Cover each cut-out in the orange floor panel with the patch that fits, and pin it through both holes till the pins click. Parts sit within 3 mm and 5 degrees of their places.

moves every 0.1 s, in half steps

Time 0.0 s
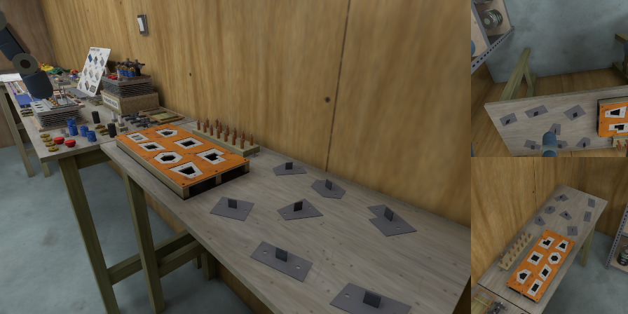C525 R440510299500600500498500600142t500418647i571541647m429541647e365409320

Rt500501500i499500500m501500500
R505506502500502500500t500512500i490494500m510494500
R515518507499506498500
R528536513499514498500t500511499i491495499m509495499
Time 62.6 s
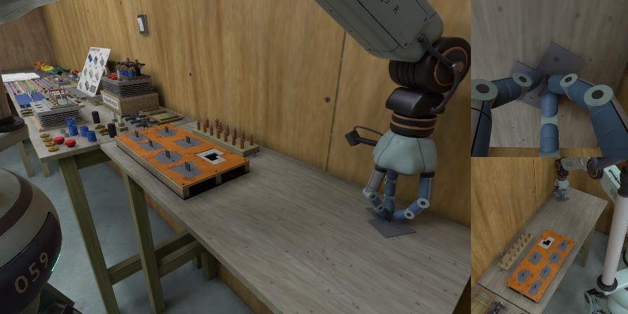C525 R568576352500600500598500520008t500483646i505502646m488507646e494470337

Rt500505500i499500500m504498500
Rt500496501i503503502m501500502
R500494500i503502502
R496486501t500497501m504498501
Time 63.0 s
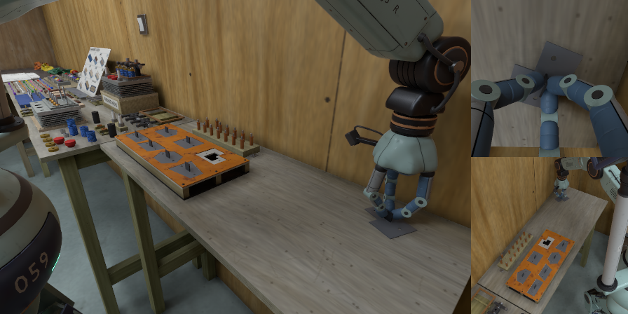C525 R568575352500600500598500520005t500484646i505503646m491505647e494470337

R489480506500496500500m505497500
R481478512500490500500t500501500i498500499m505497499
R467476521500476500500t500514493i482490488m518490487
R457476527500462500500t500506500i497499500m503498499
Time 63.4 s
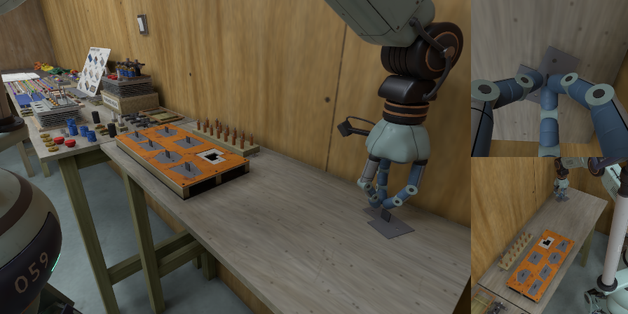C525 R564571355500600500596500529001t500486645i506501646m494502647e491463338

R452478531500448500500
R450482532501438502500t500501502
R446484533499434503500t500505500
R446486533498432501500t500506499
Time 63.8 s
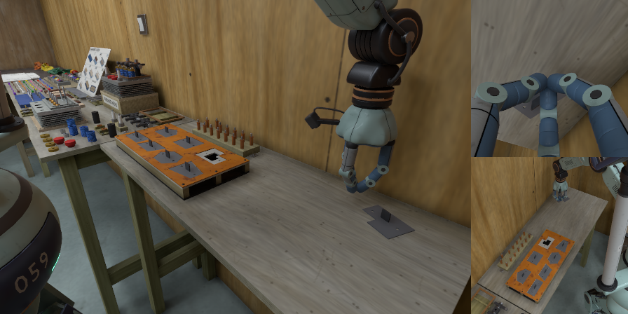C525 R553567362500600500575500567001t500490647i506502648m493503648e486453341

R446488533500432500500t500506499
R446488533501432502500t500504497i493497496m508496495
R446490533501434502500t500504497
R448490532500434500500t500504498i493496496m508496496
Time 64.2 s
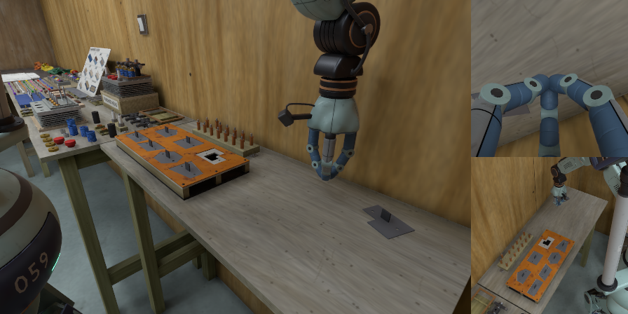C525 R541564369500600500532500595000t500491647i506503647m494503648e480445344

R446490533500434500500
R446492533498434501500
R446494533498432501500
R447492535500432500500m507496496
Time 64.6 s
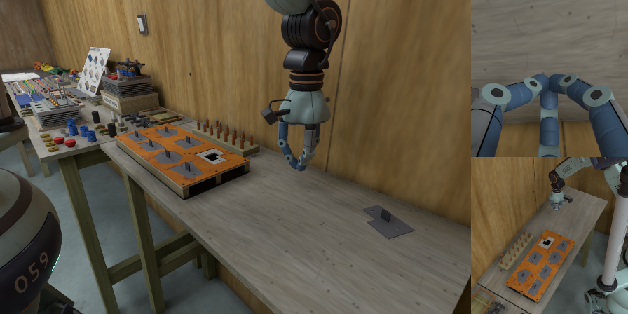C525 R531562375501600500489500599000t500492647i506503647m494503648e474439348

R444494534501434502500i494497497
R446494533501434502500
R446496533500432500500m506496496
R446496533500434500500t500504498
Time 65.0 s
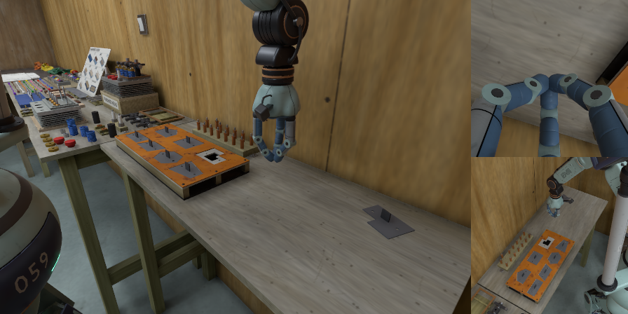C525 R519561383500600500442500581000t500492647i506503648m494503648e468434351

R446496533498434501500
R447496535498434501500
R447498535501434502500
R446500533501432502500
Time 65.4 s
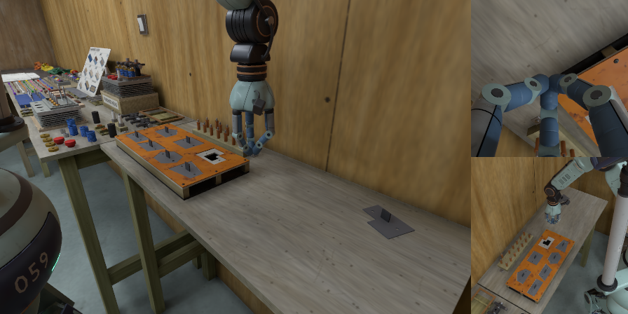C525 R506560391500600500407500537000t500492647i506503648m493503648e463431354

R446500531500432500500i495497496
R446502533500434500500
R447504535500434500500
R446506533500434500500
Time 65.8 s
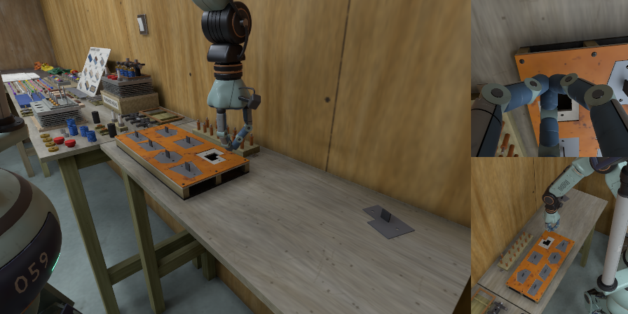C525 R496561397500600500400500493000t500492647i506503647m494503648e458429358

R448508532501434502500m505496496
R451512529501438502500
R462516523500448500500t500503498
R472518517500462500500
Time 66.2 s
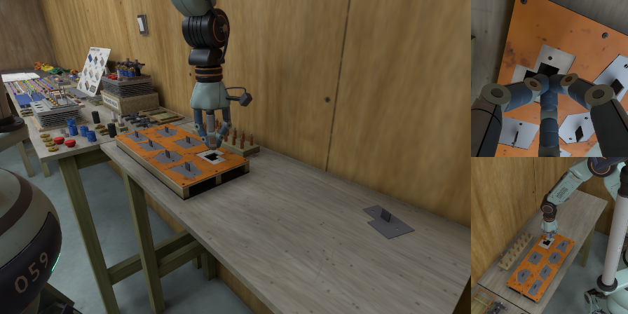C525 R484563404500600500417500445000t500492647i506503647m493503647e455430363

R485518510500478500500
R495516504500490500500
hold
hold
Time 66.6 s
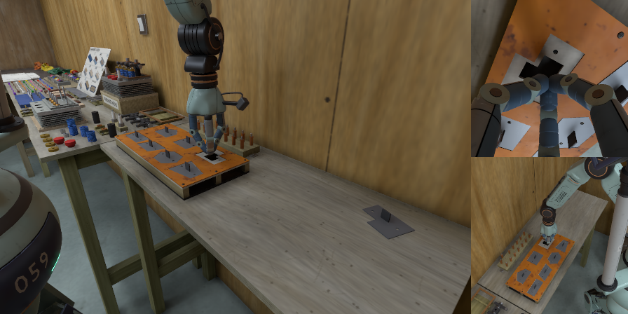C525 R482566406500600500423500436000t500491647i506503647m493503647e455431365

hold
R498502501501502502500
R496502501
R496504501500502500500
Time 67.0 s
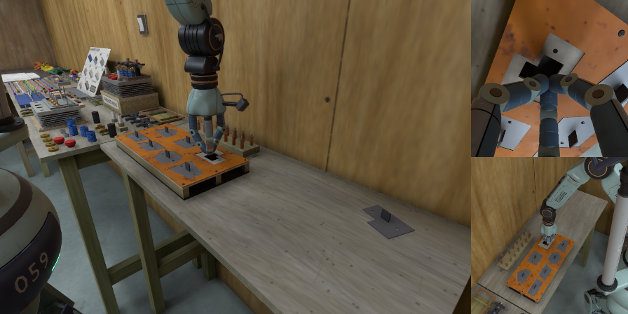C525 R482567406499600500423500437000t500491647i506503647m493503647e455432365

R498504501
R500504500
R500504500i496497497
hold
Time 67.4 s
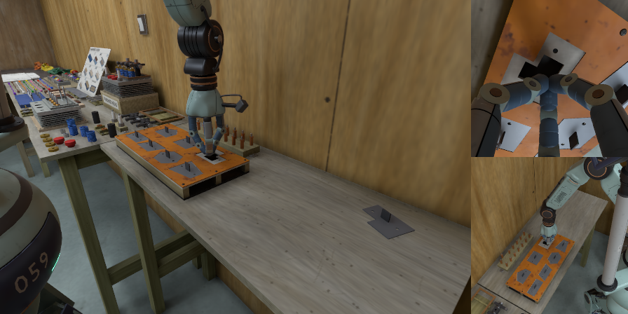C525 R482567406500600500422500437000t500491647i506503646m493503647e455432366

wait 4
R499500498m505497497
hold
hold
R498502501
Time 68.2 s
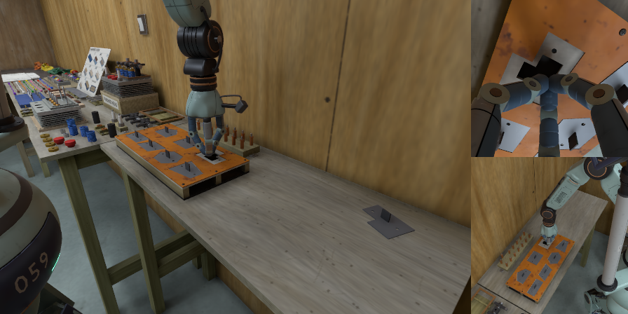C525 R482568406500600500422500437000t500491647i506503646m494503647e455432366

hold
hold
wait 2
R500500500500502500500
hold
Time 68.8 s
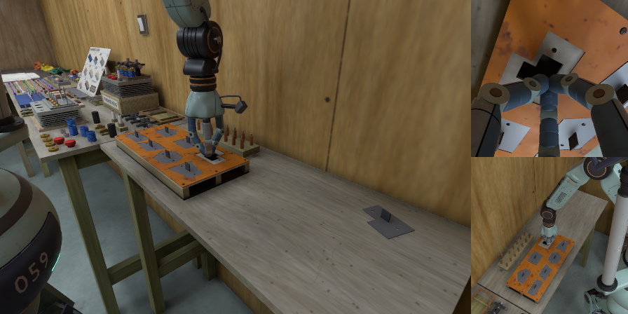C525 R481568406500600500422500437000t500491647i506503646m494503647e455432366

hold
hold
R500502500
hold
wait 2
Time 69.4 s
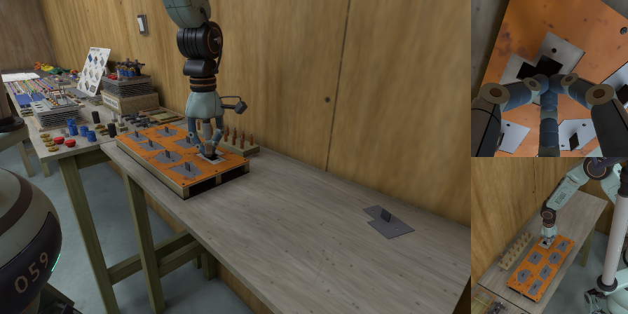C525 R481568406500600500422500438000t500491647i506503646m494503647e456432366

R497500499
hold
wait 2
R500502500
hold
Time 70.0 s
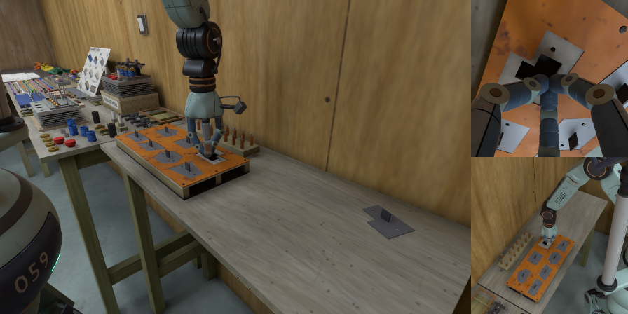C525 R481568406500600500422500438000t500491647i506503646m494503647e455432366

hold
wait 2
R498500501500502500500
hold
hold
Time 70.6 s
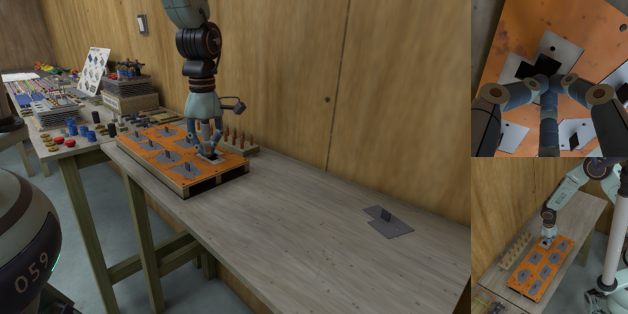C525 R481568406500600500421500438000t500491647i506503646m494503647e455432366

hold
R500502500
hold
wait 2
R500494500t500501498i498498498m502498497
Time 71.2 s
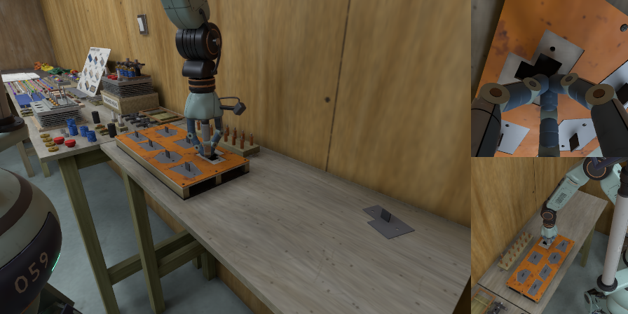C525 R481568406500600500421500438000t500491647i506503646m494503647e455432366

R499486498t500495500i505502500m495502499
R505478496t500487500i513507500m487507500
R514474491500504500500t500486501i516509501m485508501
R528474483500514500500i512507501m488507501
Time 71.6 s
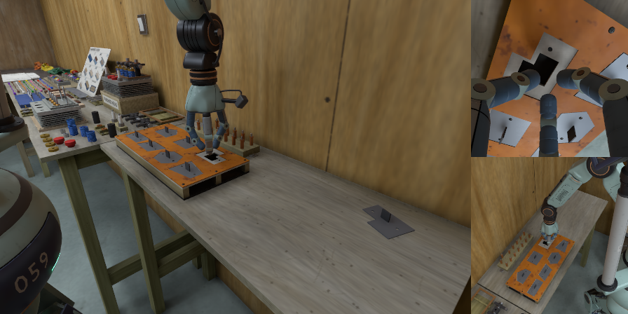C525 R483564404500600500420500440025t500479647i518509646m482509647e454430364

R540478476500528500500m494504500
R549484471500544500500i502501500
R552488468500556500500i500501500m500501500
R554490467500562500500
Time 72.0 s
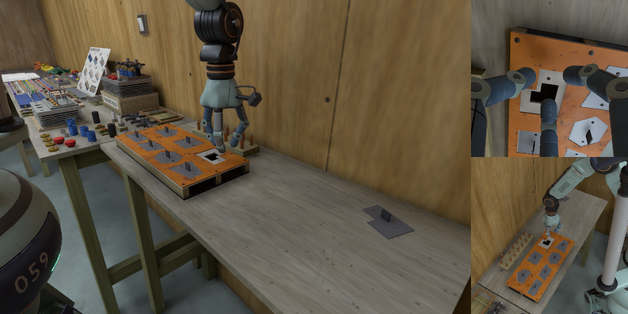C525 R493560398500600500404500472032t500476647i522511647m479512647e457429358

R554490467500566500500i499500500m501500500
R554492467500566500500i499500500
R556494466500564500500t500501500m501500500
R556496466500564500500i499500500m501500500
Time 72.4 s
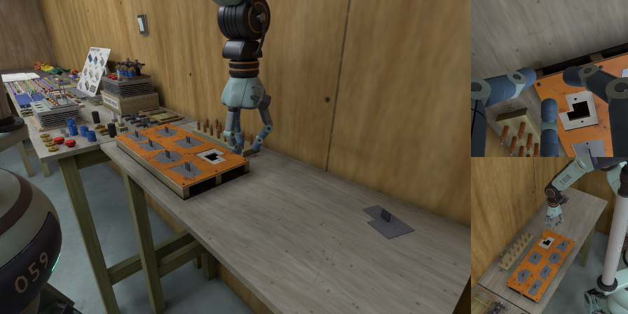C525 R505558391500600501402499521031t500477647i521511647m479512647e461430354

R556498466498566501500
R554498467497566499500
R554498467499566498500
R554498467500564500500
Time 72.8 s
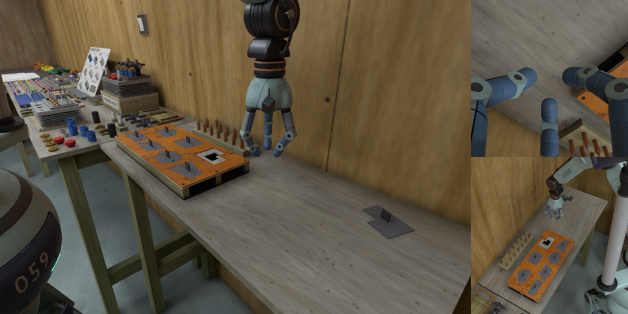C525 R517558383500600500424500565030t500477647i520511647m480512647e466432350

R556500466500564500500
R556502466500566500500
R556500466499566498500
R554502467499566498500
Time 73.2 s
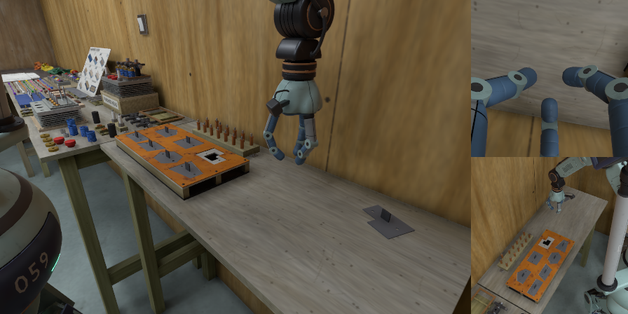C525 R529558376500600500464500593030t500477647i520511647m480512647e471436347

R554502467500566500500
R556502466500566500500
R556504466500566500500
R556506466499566498500
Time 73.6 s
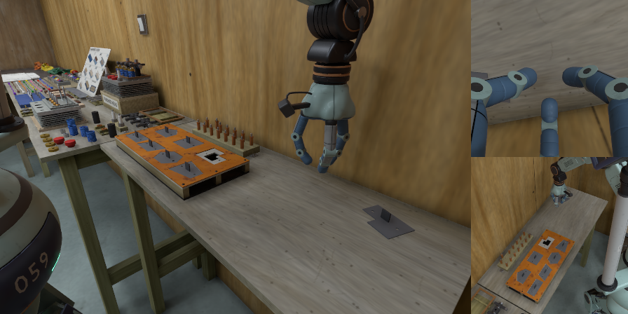C525 R540559369499600500508500600030t500477647i520511647m480512647e477441344

R554506469499564498500
R554506469500564500500
R554508467500566500500
R554510467499566498500
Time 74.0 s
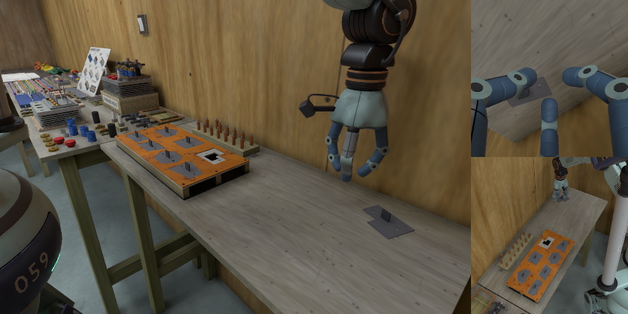C525 R553561361499600500559501581030t500477647i520511647m480512647e483448341

R554510467501566497500
R550514468502564499500
R548516469500564500500
R540518476500560500500
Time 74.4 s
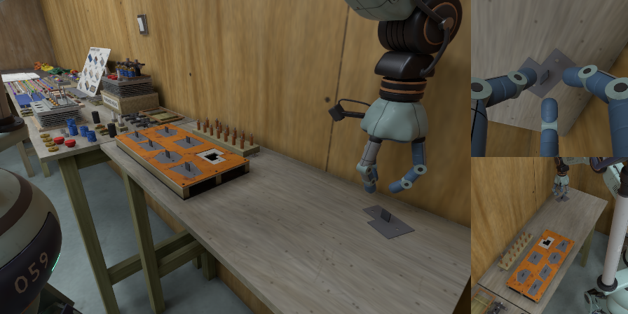C525 R562563355499600500587501549030t500477647i520511647m480512647e489458338

R530518482499554498500
R517518489499538498500
R509514495499522498500
R504508499500510500500
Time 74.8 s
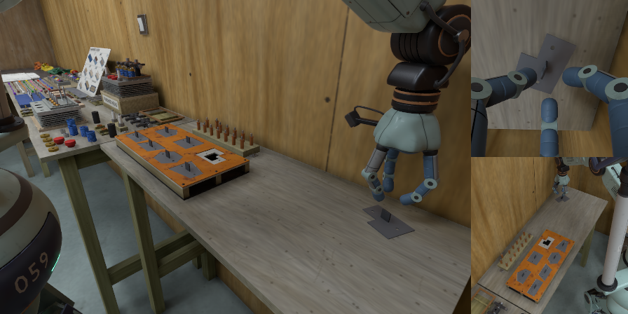C525 R567567353500600500598500521030t500477647i520511647m480512647e492463337

hold
hold
hold
R499504498500490500500
R498508494500482500500t500501500i499500500
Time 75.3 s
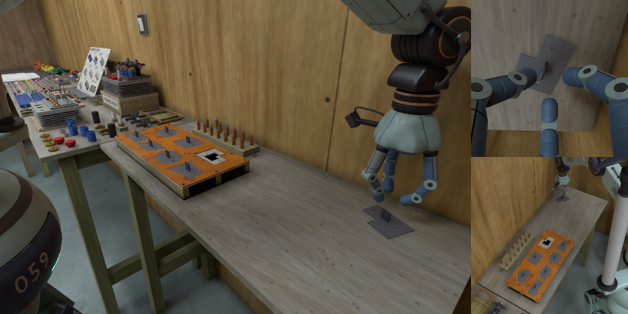C525 R567567353500600500598500521030t500477647i520511647m480512647e492464336

R495516493500482500500t500505498i494497498m506497498
R496522495500484500500t500505500i496498500m504498500
R499528498500490500500t500501500i499499500m501499500
R500528500500494500500t500508497i490494495m510494495
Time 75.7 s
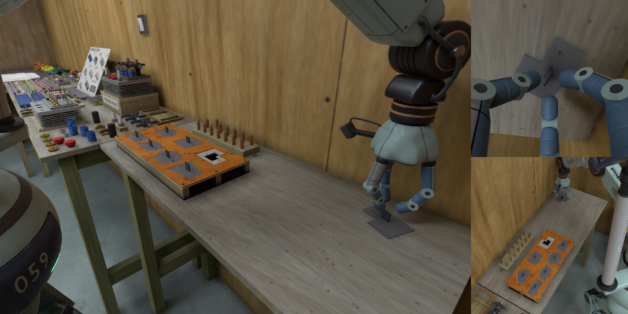C525 R566572351500600500594500533022t500481646i517510646m483510646e493466336

R500526500t500504500i497498500m503498500
R499518498
R500510500t500501502i501500503m499500503
R500504500t500503500i498499501m502499501
